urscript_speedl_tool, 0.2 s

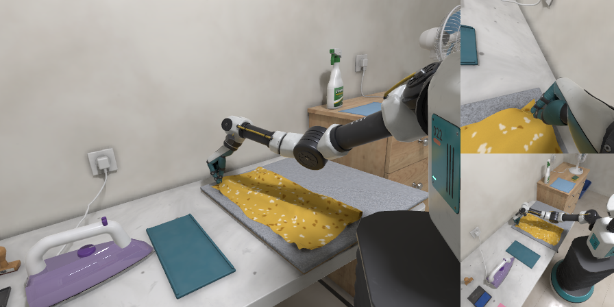R -85 443 965, 0 99 -15, -97 4 25, 0, tips 8 45 124, 17 49 125, 6 45 63, -10 43 56, -22 42 51. Camera 491, -3 33 94, 100 9 0

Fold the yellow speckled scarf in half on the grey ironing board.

speedl(in_tool([0.000, 0.000, 0.000, 0.00, 0.00, 0.00]), a=5)
rq_move(255)
set_thumb([0.000, 0.000, 0.000])
set_index([0.000, 0.000, 0.000])
set_middle([0.000, 0.000, 0.000])
set_ring([0.000, 0.000, 0.000])
set_little([0.000, 0.000, 0.000])
